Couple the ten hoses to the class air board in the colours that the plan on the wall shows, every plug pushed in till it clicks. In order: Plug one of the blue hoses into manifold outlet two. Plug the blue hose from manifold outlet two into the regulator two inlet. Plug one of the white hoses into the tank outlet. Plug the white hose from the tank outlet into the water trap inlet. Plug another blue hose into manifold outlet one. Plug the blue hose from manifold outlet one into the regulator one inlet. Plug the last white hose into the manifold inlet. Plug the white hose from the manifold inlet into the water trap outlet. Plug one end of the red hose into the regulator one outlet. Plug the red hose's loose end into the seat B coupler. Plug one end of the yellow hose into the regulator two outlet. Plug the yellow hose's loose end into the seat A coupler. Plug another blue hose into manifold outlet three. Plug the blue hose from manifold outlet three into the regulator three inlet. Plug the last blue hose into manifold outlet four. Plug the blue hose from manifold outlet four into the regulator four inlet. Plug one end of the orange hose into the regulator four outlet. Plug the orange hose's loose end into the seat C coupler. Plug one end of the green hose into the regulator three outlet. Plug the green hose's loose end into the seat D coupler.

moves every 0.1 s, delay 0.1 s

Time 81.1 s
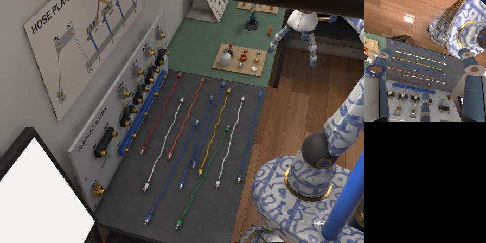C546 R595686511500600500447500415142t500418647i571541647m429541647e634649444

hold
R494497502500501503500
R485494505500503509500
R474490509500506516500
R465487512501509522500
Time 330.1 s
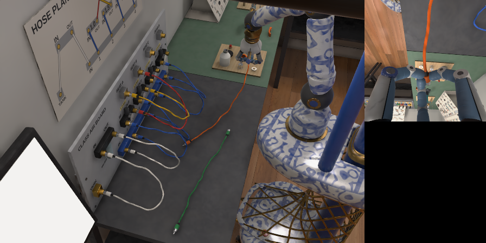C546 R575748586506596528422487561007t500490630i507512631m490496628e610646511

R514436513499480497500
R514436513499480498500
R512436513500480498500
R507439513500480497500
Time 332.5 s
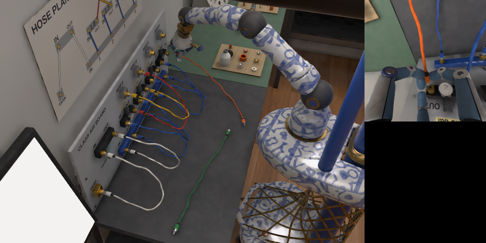C546 R496763606485596523413498450007t500490629i506512631m490496628e561679537

hold
hold
Rt500507495m513502492
R498499501499500499500
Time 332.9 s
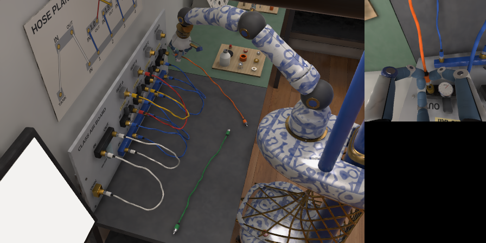C546 R495763607484596523413498450007t500490630i507512631m490496629e561680537

R494499502498501497500
R492501502499501496500
R493501502
R495500501
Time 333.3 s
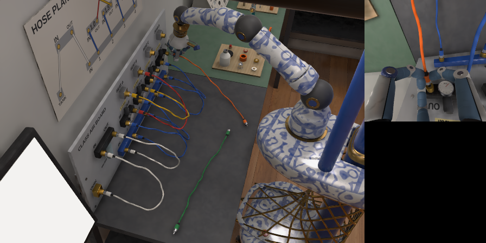C546 R493763607489597522413501451007t500490630i507512631m490496629e558685539

R496499502
R494500502
R492500502t500508494i488484487m514502491
R490499502t500510493i486484485m516501489
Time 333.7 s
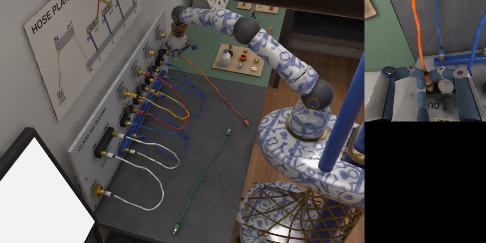C546 R492763608489597522413501451007t500489630i508511631m490496629e557687540

R489500502t500512491i483484482m518501487
R489500502t500513491i482484482m518500487
R488500502m518500486
R490501502t500515490i480484481m519499485
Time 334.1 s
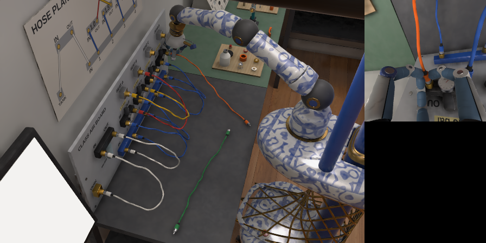C546 R490763609489597522413501451007t500488630i509509631m491495629e556691541

hold
R493500501
R497500499
R499500499
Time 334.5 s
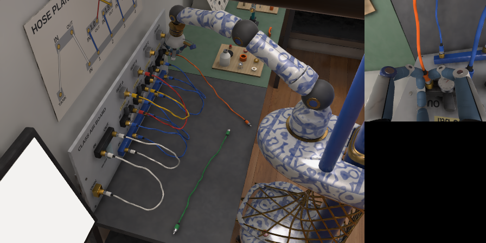C546 R490763609489597522413501451007t500488630i509509631m491495629e556691541

R501500498
hold
R500500499
hold
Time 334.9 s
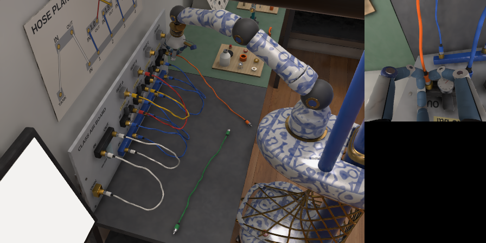C546 R490763608488597522413501451007t500489630i507511631m491496629e557689540

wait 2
Rt500514490i481482481m520498485
Ri481483481m519497485
Rt500509494i487486487m514500490
R499500500t500498499i500494496m502507498
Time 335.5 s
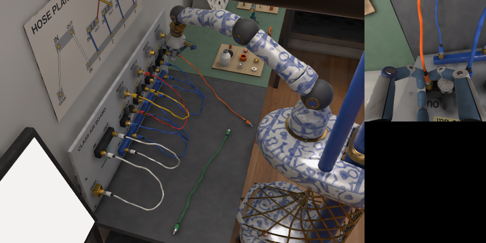C546 R490763608488597522413501451007t500489630i507511632m490496629e557689540

Rt500490503i510500501m492512503
Rt500488503i512501501m489514504
Rt500491502i512500501m489515504
R499500499t500497500i507500501m490514504
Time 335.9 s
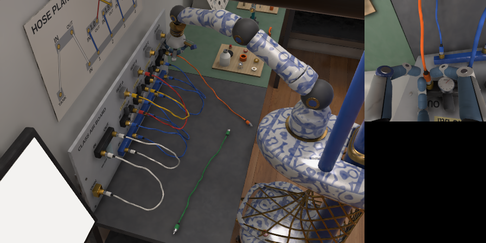C546 R490762608488597522413501451020t500480633i516511632m485501629e557689540

Ri502500500m491515504
Ri499500500m492516505
R497501499m491514505
R498501498m491515505
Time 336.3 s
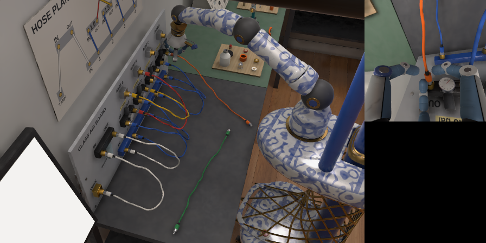C546 R491762609488597523413500452026t500479632i519511632m482507630e557688540

R500502497499499499500m492515505
R504501497m495514505
R507496496m499512504
R508490495m502510503
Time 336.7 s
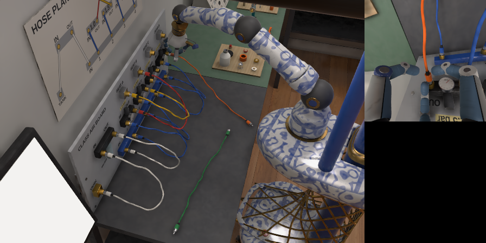C546 R493761608488597522413500451034t500479632i519511632m473516635e558685539

R509483495m505506501
R510475495500501499500m506500499
R513466496500505500500m505491497
R516461494499511500500m504489497
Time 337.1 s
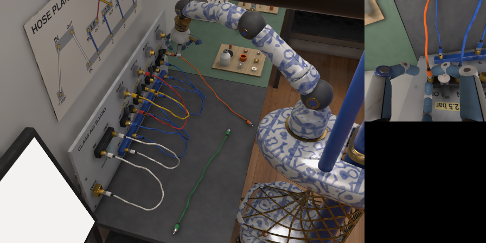C546 R496753606488597522412501452033t500479632i519511632m478521635e561680537

R519463492499522500500
R520469490499532501500e503486480
R522479486499537501500
R524487482500539501500
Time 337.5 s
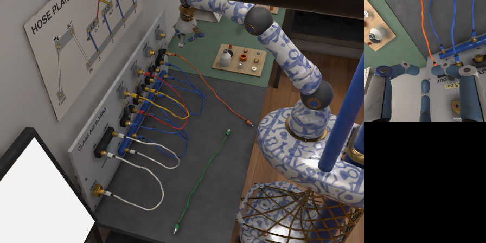C546 R505738601496597524400498492027t500479632i519511632m481511633e565671528

R526496480500539501500
R525504479500539501500
R524510479500538501500
R522514480500538501500
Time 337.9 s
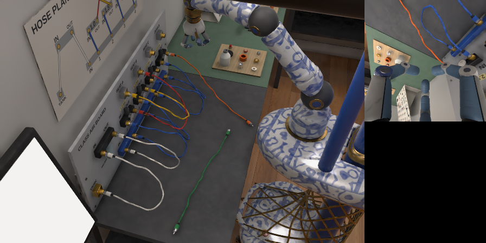C546 R516739593506597523411495546027t500479632i519511632m481511633e567666519

R522516480500538500500
R521517480501538500500
R521517480501538500500
R521516480501538501500e494502484
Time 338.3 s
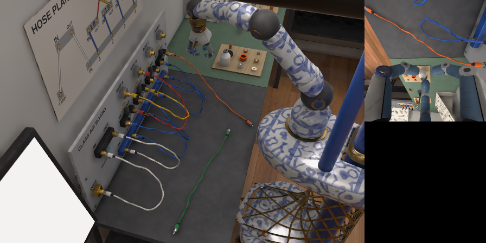C546 R525746584517597518449493586027t500479632i519511632m481511633e566665513

R521516480501538500500
R521516480501538500500
R522517481501538500500
R522516481501538500500
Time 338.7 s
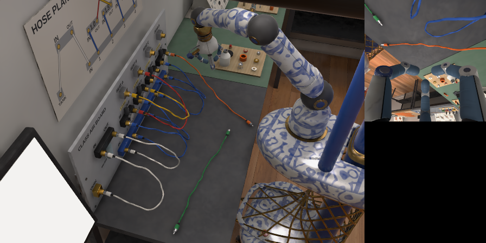C546 R534753575523597508502491600027t500479632i519511632m481511633e564666507

R521516480501537499500
R521516480501537499500
R522516481501537499500
R522516481501538499500
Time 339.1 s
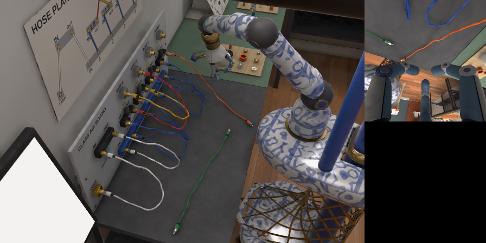C546 R543760566525597496553489584027t500479632i519511632m481511633e563666503

R522517481501538499500e496504491
R522517481501538499500
R522516481500537498500
R522516480500537498500
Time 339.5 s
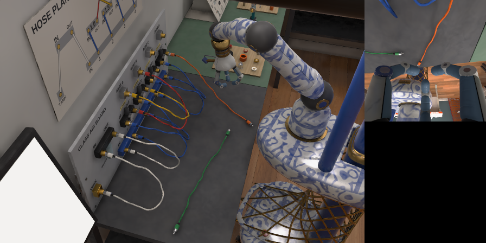C546 R552767558521596484589488543027t500479632i519511632m481511633e562667500

R523516480500537498500
R523516480500537498500
R522518481500538498500
R522521481500536499500e495505499
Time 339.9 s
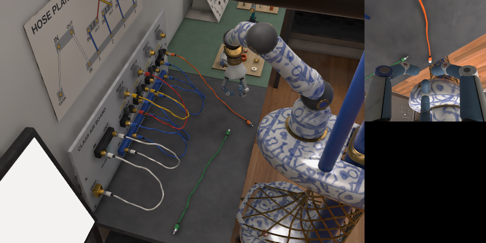C546 R561775549512596475598485490027t500479632i519511632m481511633e562668499

R523529480500530499500
R522536480499521499500
R517539485499511499500
R510537491500504500500
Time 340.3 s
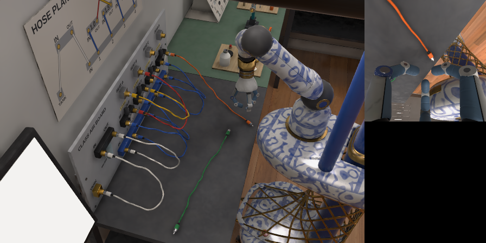C546 R569789541505596471590483459027t500479632i519511632m481511633e557672502

R505532496
R502524498
R501513500
R500504500
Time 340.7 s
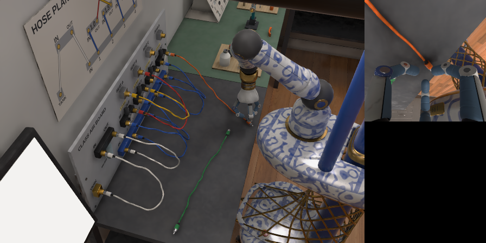C546 R570800540504596471589483459027t500479632i519511632m481511633e552679507

hold
hold
R500500500
R501502500
R502504499500501500500
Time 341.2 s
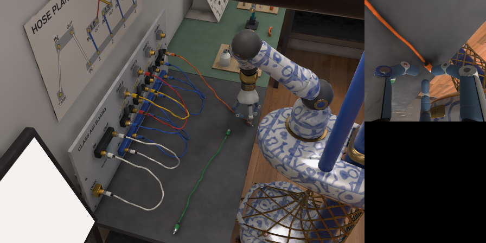C546 R570800540504596471590484459027t500479632i519511632m481511633e552679507

R502505499
R502505499500501500500
R502505499500501500500
R502505499500501500500
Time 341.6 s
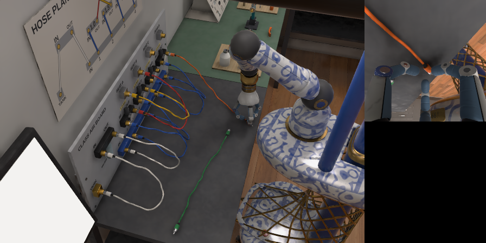C546 R571802539504596471589484457027t500479632i519511632m481511633e551680508

R501505499
R501505500
R500505500e496506499
R500504500
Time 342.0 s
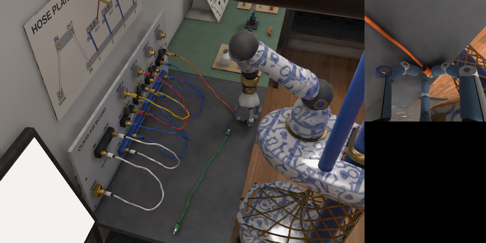C546 R571804539503596471589484457027t500479632i519511632m481511633e550682509

R500504500
R500504500
R500505500
R500499500
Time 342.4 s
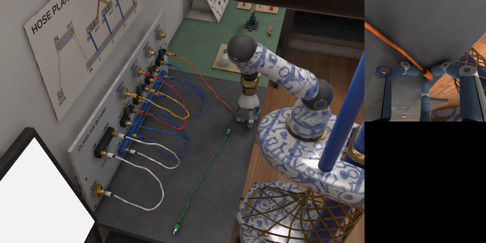C546 R571806539503596471589484457027t500479631i519511632m481511633e549684509

hold
hold
hold
hold
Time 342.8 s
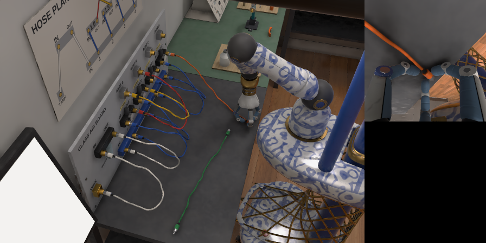C546 R571806539503596471589484457027t500479632i519511632m481511633e549683509

hold
R501501500t500502500i498498500m503498499
R502502500500501499500t500503500i496497500m505497499
R502502499m504497500
R501502499t500503501i496498500m504498500
Ri496498500m504498500
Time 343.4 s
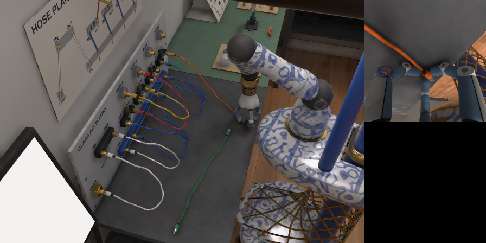C546 R572806539504596471588483456019t500482631i515509632m485509632e549684509

Rt500502501i500500501m504498500
Rt500501499i496497497m505497497
Rt500508495i487492491m514493490
Rt500514491i479488483m521489482
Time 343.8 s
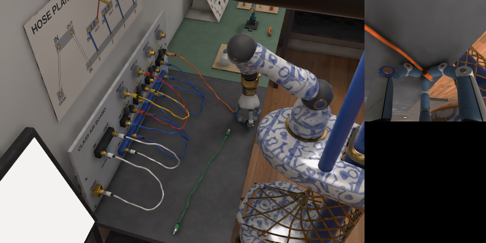C546 R572806539504596471588483456015t500484631i514508632m487507633e549684509

Rt500514491i478488482m522489480
R500497500t500511493i480488484m519494484
R500492500t500507496i485488489m514499491
R500488500i486488490
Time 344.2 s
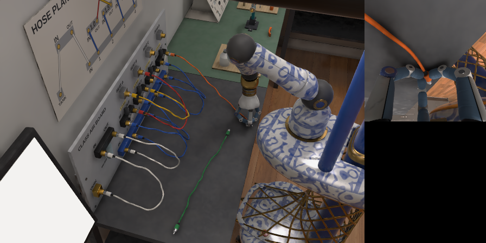C546 R572806539504596471588483456008t500489629i510510630m490498629e549683509

R500485500
R500482501
R500482500
R500488500
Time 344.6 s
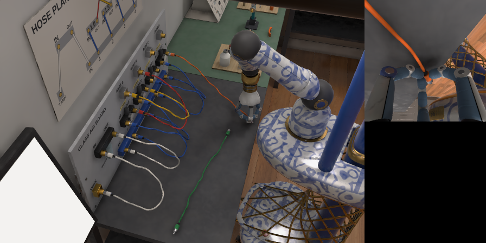C546 R572799539504596471588483456008t500489630i510510631m490498630e553677506

hold
hold
hold
hold
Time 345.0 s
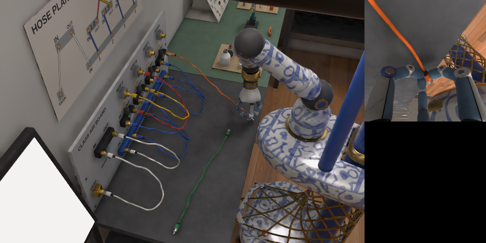C546 R572797539504596471588483456008t500489630i510510631m490498630e554676505

R500489500
R498477501500499500500
R491468503500495500500t500508495i485487488m515499490
R482466505500489500500t500510493i483486485m517498487e514486480
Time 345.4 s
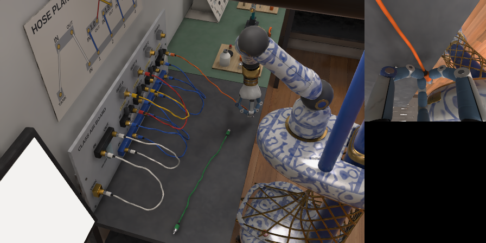C546 R571789540504596471589483458008t500489630i510510631m490498630e558671501

R475470507500478500500t500511492i482485483m519497485
R472476508500469500500t500512492i481484482m520497484
R470482509500464500500
R470485508501463500500
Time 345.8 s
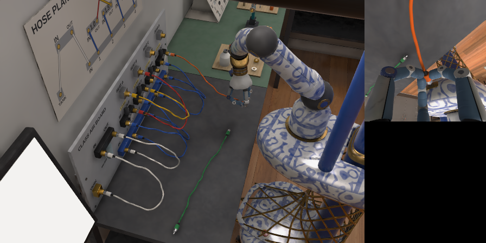C546 R560778543515596476599484496007t500489630i509510631m490497630e561668495

R471484507501463500500
R473482507501463501500
R476480508500464501500
R479477507500464501500e508494493
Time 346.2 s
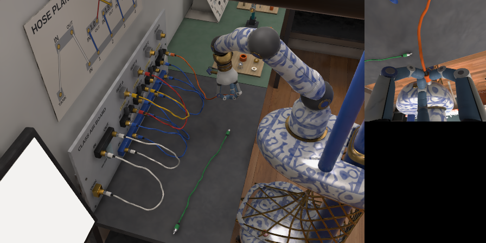C546 R549771547524596488587484547007t500490630i508511631m491497629e563667492

R482474506501463501500e512491493
R485473505501464501500
R488471505501464501500
R490470505500464500500i483482482m519499485
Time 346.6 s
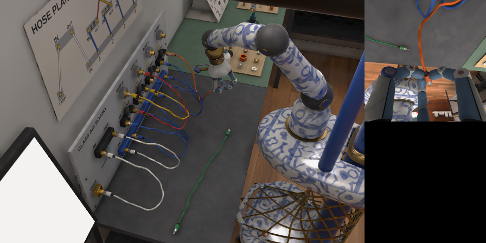C546 R542759550525597503551484585007t500490630i508511631m491497629e570661490

R492469504500463500500
R494469504500463501500
R495469504500464501500
R494469505500464500500
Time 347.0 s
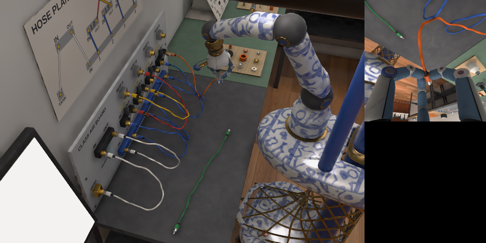C546 R540748552520597514507484599007t500490630i508511631m491497629e580655491

R491470505500464500500
R489471506500464501500
R485474506500464501500
R480477507499464500500i484481482
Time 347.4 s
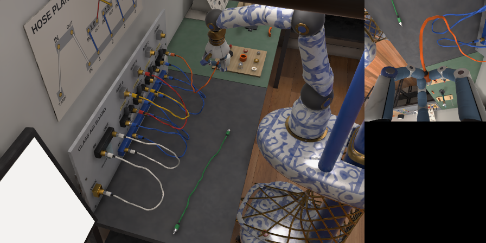C546 R536735554509597522456484588007t500490630i508511631m491497629e592649496

R475482507499464500500
R473487508499463500500
R471493507500463501500
R469498507500464501500e485505504
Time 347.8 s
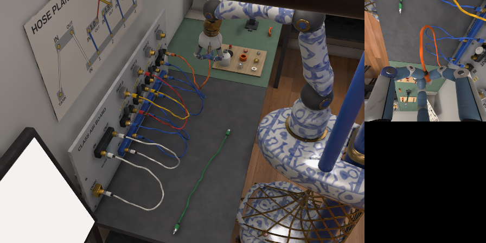C546 R523728558495597522414485548007t500490630i509511631m491497629e592649500

R469501507499464501500t500511491i484480482m520500486e481507505
R469503507499463500500
R469504508499463501500
R467504508499465501500
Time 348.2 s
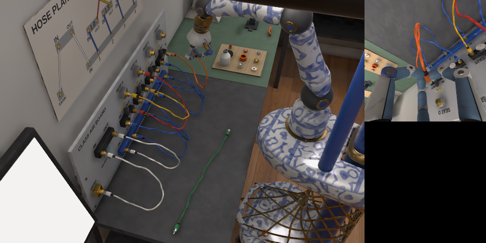C546 R510729561485598516401485498007t500489630i509511631m491497629e583653503

R461505509499471501500
R455506509499478500500
R456507509500488501500
R462507509
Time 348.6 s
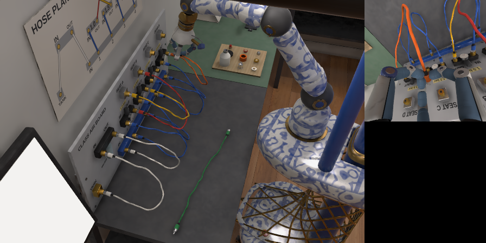C546 R492731564481598509407485466007t500489630i509511631m491497629e570662511

R470505508500500501500
R476504506
R486503504
R496501501t500510492i486480483m518502488
